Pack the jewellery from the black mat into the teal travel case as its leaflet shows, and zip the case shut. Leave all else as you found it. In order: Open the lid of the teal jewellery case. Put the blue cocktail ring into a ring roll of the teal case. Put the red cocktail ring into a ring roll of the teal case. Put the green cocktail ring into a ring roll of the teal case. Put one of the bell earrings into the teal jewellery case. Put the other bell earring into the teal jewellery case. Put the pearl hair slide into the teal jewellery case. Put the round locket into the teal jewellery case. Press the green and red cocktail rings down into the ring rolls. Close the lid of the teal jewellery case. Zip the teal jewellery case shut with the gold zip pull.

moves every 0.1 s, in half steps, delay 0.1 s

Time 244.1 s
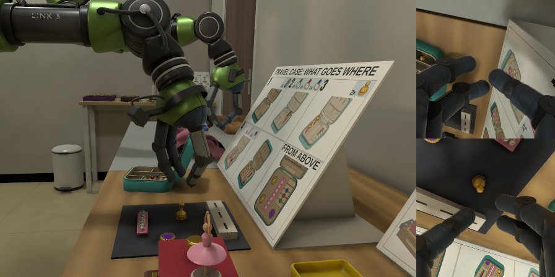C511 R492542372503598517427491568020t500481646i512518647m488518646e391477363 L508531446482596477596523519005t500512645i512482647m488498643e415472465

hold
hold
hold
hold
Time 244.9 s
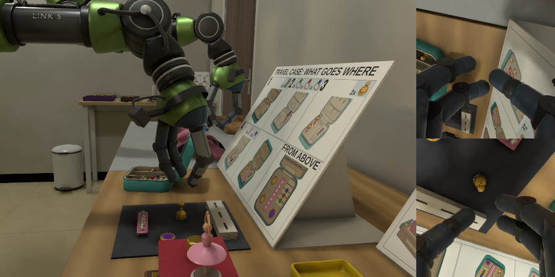C511 R492542372504598517427491568020t500481646i512518647m488518646e392477363 L508531446482596477596523519005t500512645i512482647m488498643e415472465

R498508500
R500520500
R500536500
R502546500
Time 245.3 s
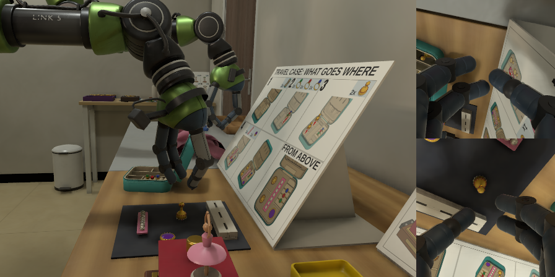C511 R492544372504598517427491568020t500481646i512518647m488518646e392477363 L508531446482596477596523519005t500512645i512482647m488498643e415472465

R500546500
R500538500
R498526500
R498514500
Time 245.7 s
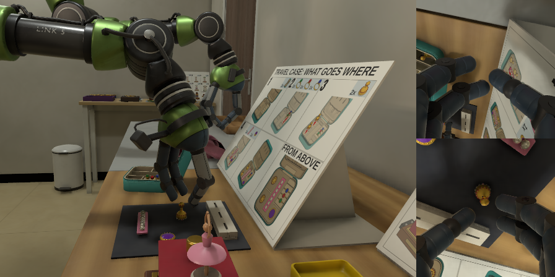C511 R493551372504598517427491568020t500481646i512518647m488518646e394477363 L508531446482596477596523519005t500512645i512482647m488498643e415472465

R498506500
hold
hold
hold
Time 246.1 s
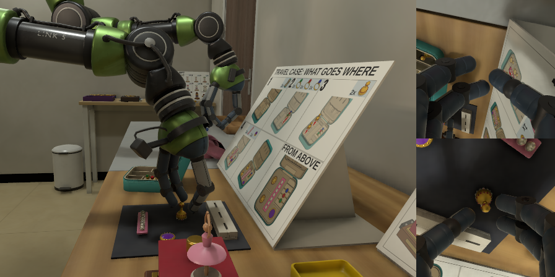C511 R493553372504598517427491568020t500481646i512518647m488518646e394477363 L508531446482596477596523519005t500512645i512482647m488498643e415472465

hold
hold
hold
hold
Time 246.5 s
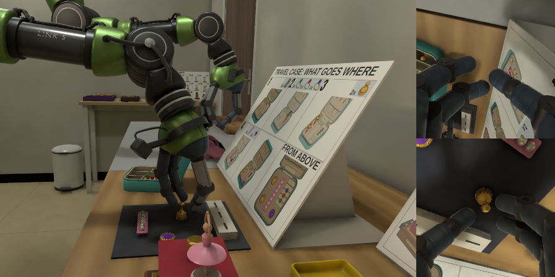C511 R493553372504598517427491568020t500481646i512518647m488518646e394477363 L508531446482596477596523519005t500512645i512482647m488498643e415472465

hold
hold
hold
hold
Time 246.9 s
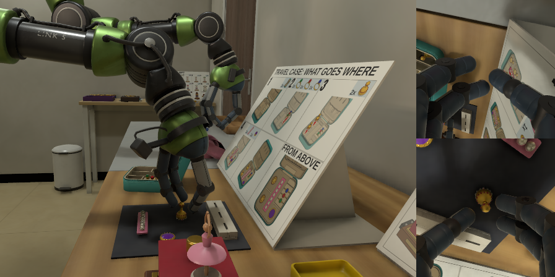C511 R493553372504598517427491568020t500481646i512518647m488518646e394477363 L508531446482596477596523519005t500512645i512482647m488498643e415472465

hold
hold
hold
hold
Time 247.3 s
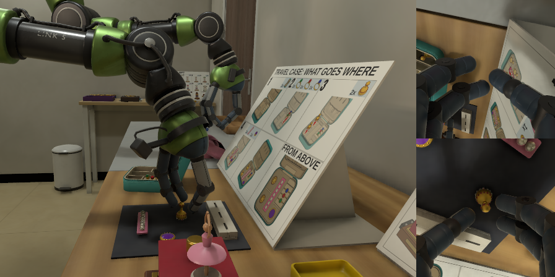C511 R493553372504598517427491568020t500481646i512518647m488518646e394477363 L508531446482596477596523519005t500512645i512482647m488498643e415472465

hold
hold
hold
hold
